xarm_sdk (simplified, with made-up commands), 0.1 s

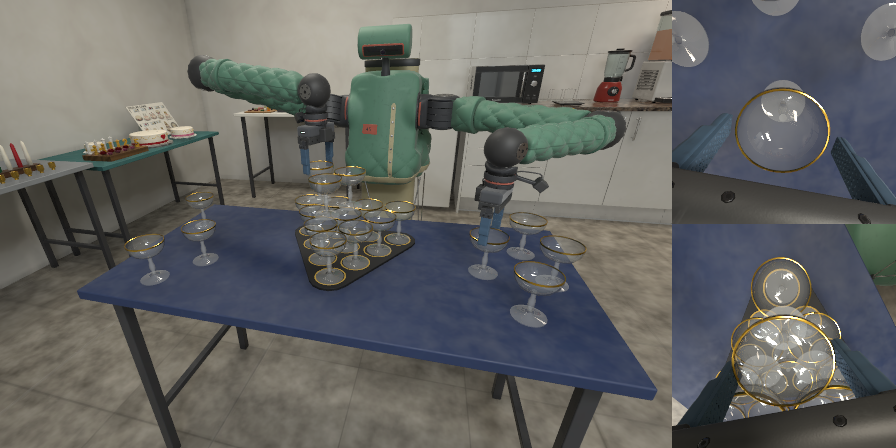R 664 -96 958, 0 0 -100, -93 37 0, 91. L 760 382 840, 0 -1 -100, 93 -37 0, 102. Base. Camera 1589 241 1220, -87 -27 -42, -28 96 -3
right.set_servo_cartesian([663.8, -96.2, 957.9, 179.9, -0.2, -111.9])
right.set_gripper_position(705)
left.set_servo_cartesian([760.2, 381.8, 839.5, 180.0, 0.3, 68.4])
left.set_gripper_position(787)
base.move(0.0, 0.0, 0.0)

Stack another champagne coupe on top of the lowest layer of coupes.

right.set_servo_cartesian([664.0, -96.3, 946.5, 179.9, -0.1, -111.9])
right.set_gripper_position(667)
left.set_servo_cartesian([760.2, 382.7, 827.5, 179.9, 0.2, 68.4])
